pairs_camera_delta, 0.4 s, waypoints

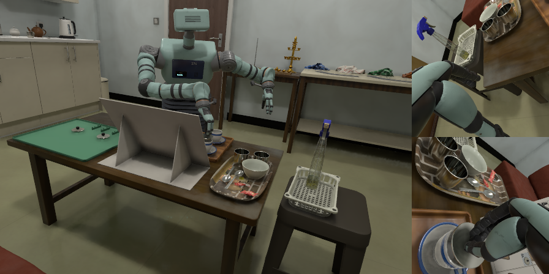R 7 -17 1142, -9 93 36, 36 36 -86, 8, tips 13 28 105, 18 47 105, 4 49 105. L 324 -148 1363, -6 93 36, -10 -37 93, 81, tips 13 11 103, 18 -89 104, 3 -89 105. Base. Camera 497, 6 -93 -36

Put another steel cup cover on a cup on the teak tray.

R: position x=-1 y=+16 z=+7 rotation rx=-0.5 ry=-0.2 rz=+0.5 grip=-8 thumb thumb_x=-1 thumb_y=+11 thumb_z=-3 index index_x=+0 index_y=-4 index_z=-1 middle middle_x=+0 middle_y=-8 middle_z=-3 | L: position x=+0 y=+0 z=+0 rotation rx=+0.0 ry=+0.0 rz=-0.1 thumb thumb_x=+0 thumb_y=-1 thumb_z=+0 index index_x=+0 index_y=+1 index_z=+0 middle middle_x=+0 middle_y=+0 middle_z=+0 | base forward=+0 left=+0 turn_left=+0.0
